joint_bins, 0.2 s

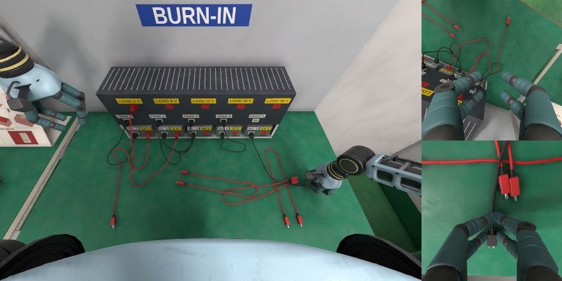R joints 76 88 -116 112 72 -53 28, 325 -411 21, 0 0 -100, 100 5 0, 0, tips 19 0 128, 19 8 131, -19 14 131, -19 -13 130. L joints 109 81 -88 116 102 -107 -28, 389 349 348, 0 0 -100, -42 91 0, 29, tips 19 23 131, 19 -23 131, -19 -22 131, -19 23 131. Torso joints 764. Base. Head 0 57. Camera 123 0 651, 55 0 -84, 0 -100 0

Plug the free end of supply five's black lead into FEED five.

132 136 134 136 131 118 125 0 128 128 128 128 128 128 128 128 128 128 128 128 128 128 128 128 128 128 128 66 128 128 128 128 128 128 128 128 128 128 128 128 128 128 128 128 128 128
